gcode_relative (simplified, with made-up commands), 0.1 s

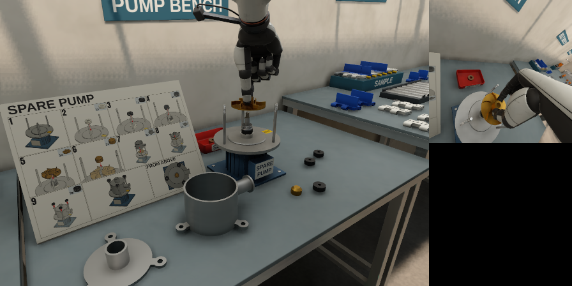R 640 88 232, -1 -1 -100, 44 -90 0, 9, tips 22 47 176, 22 89 178, 9 64 89, -14 60 80, -31 59 73. Base. Camera 215 708 426, 61 -68 -41, -75 -66 -1

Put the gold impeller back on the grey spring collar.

G91 G1 X0.3 Y-0.2 Z-1.6 A0.0 B0.0 C0.0 S0.0
